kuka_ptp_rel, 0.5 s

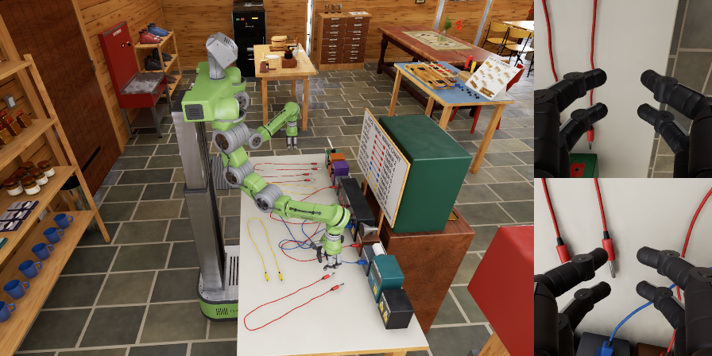R joints 38 8 44 54 124 140 -21, 446 -496 872, -6 -1 -100, -31 95 1, 25, tips 18 -21 147, 18 21 147, -18 21 147, -18 -21 147. L joints 34 -18 63 70 64 -153 -60, 399 411 903, 0 0 -100, 0 100 0, 30, tips 18 23 147, 18 -23 147, -18 -23 147, -18 23 147. Torso joints 728. Base. Camera 186 -1363 1918, 2 82 -57, 100 -5 -3

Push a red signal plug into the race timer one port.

R: PTP_REL {A1 2.17, A2 2.15, A3 -4.72, A4 -0.42, A5 3.73, A6 -5.72, A7 1.35}
R: GRIP(25.0)
L: PTP_REL {A1 0.02, A2 -0.05, A3 0.02, A4 0.05, A5 0.01, A6 -0.01, A7 -0.01}
L: GRIP(30.1)
